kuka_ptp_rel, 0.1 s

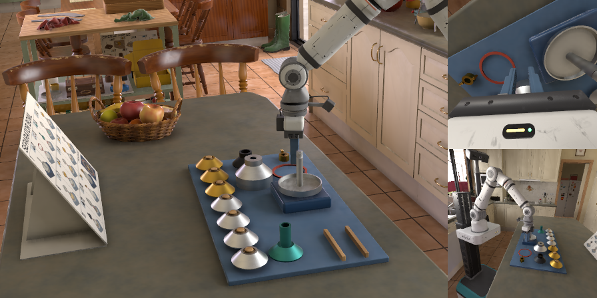R joints 0 29 106 0 45 0, 574 5 985, 0 0 -100, 0 100 0, 22. Torso joints 537. Base. Camera 490 1556 1646, 16 -91 -38, -99 -15 -5

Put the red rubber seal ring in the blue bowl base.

PTP_REL {A1 0.71, A2 1.72, A3 -0.40, A4 -0.01, A5 -1.26, A6 -1.98}
